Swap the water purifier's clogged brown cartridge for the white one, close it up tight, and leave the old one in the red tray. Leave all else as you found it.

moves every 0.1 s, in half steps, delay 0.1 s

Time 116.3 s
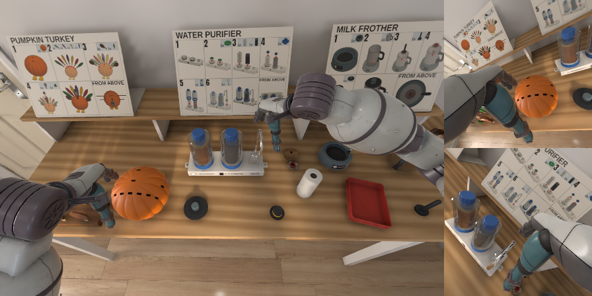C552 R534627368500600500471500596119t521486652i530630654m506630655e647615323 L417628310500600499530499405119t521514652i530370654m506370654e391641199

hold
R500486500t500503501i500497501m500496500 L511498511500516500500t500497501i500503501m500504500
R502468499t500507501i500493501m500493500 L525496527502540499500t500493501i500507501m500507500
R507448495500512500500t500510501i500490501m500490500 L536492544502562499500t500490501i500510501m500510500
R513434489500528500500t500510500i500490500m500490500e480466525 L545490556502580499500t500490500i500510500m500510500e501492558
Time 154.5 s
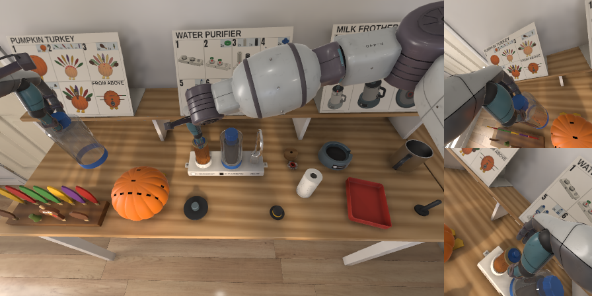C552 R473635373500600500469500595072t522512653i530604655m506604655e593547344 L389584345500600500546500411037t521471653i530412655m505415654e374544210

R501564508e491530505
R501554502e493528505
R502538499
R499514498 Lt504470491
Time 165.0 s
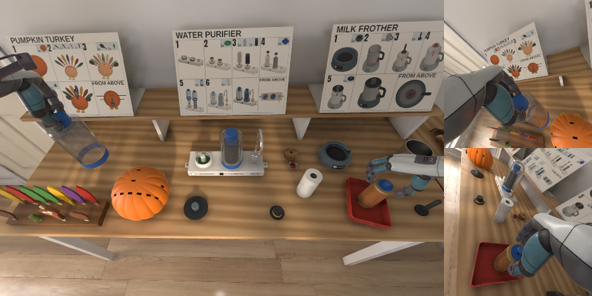C552 R628649328500600500426500568063t521516653i530599655m506600654e707598215 L389585345500600500546500411037t522471653i530412655m505416654e374544210

R500468500t500508500i500493500m500492500
R500484500t500510500i500490500m500490500
R500492500t500511500i500489500m500490500
Rt500510500i500489500m500490500
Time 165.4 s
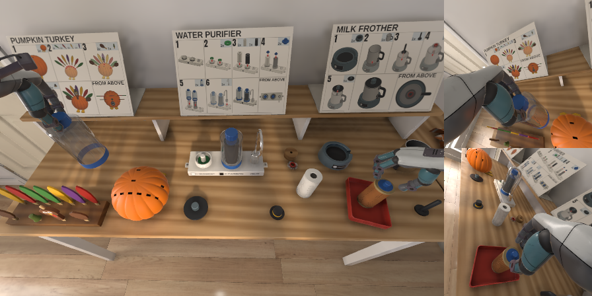C552 R628643328500600500426500568041t522527653i530589655m506589654e707599216 L389585345500600500546500411037t522471653i530412655m505416654e374544210

Rt500509500i500495500m500495500
Rt500503500i500495500m500495500
Rt500503500
Rt500504499i500496499
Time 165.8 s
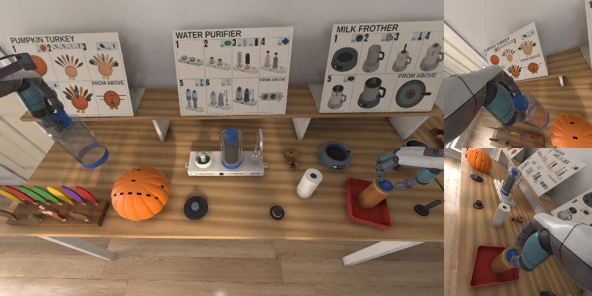C552 R628643328500600500426500568026t522534653i530581655m506581654e707599216 L389585345500600500546500411037t522471653i530412655m505416654e374544210

Rt500501500i500499500
R500502500t500502500i500498500m500499500
R498508501t500508498i500495499m500497499
R498510501t499500500i500501500m500499500
R500510500t500498500
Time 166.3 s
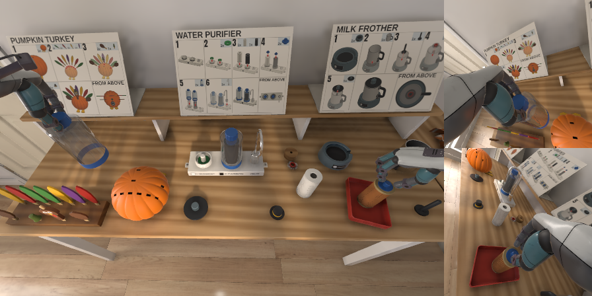C552 R628644328500600500426500568017t522541652i530576654m506579654e707598216 L389585345500600500546500411037t522471653i530412655m505416654e374544210

R502510499t500496501i500503501
R500512500m500501500
R500510500
R500510500
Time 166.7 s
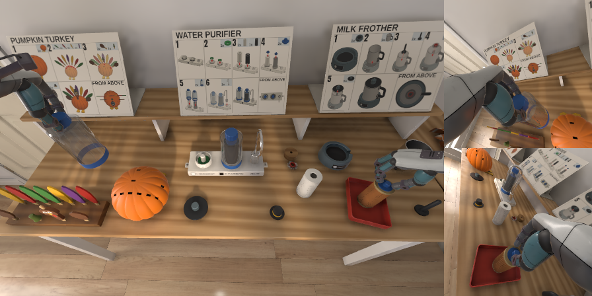C552 R628646328500600500426500568023t521537653i530580655m506579654e707598216 L389585345500600500546500411037t522471653i530412655m505416654e374544210

R500510500
R500510500
R500510500e499504498
R500500500
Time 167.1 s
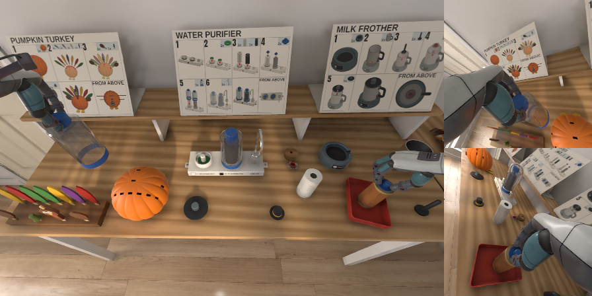C552 R628648328500600500426500568023t521537653i530580655m506580654e707598216 L389585345500600500546500411037t522471653i530412655m505416654e374544210

Rt500499500
hold
hold
hold
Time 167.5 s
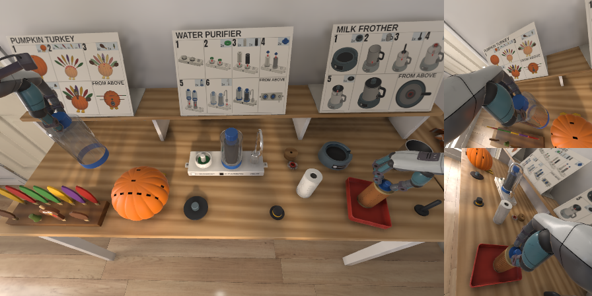C552 R628648328500600500426500568023t521536653i530580655m506580654e707598216 L389585345500600500546500411037t522471653i530412655m505416654e374544210

hold
R500498500
R499498503t500501500i500497499m500499500
Rt500504500i500494499m500495500
Ri500495500
Rt500499500i500497500m499500500
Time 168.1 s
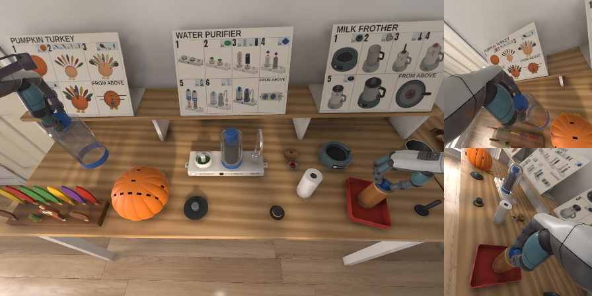C552 R628647328500600500426500568020t521537653i530577654m506578654e707598217 L389585345500600500546500411037t522471653i530412655m505416654e374544210

Ri500496500m500501499
Rt500502500i500499500m500499500
Rt500506499i500498499m500497500
Rt501507499i500498499
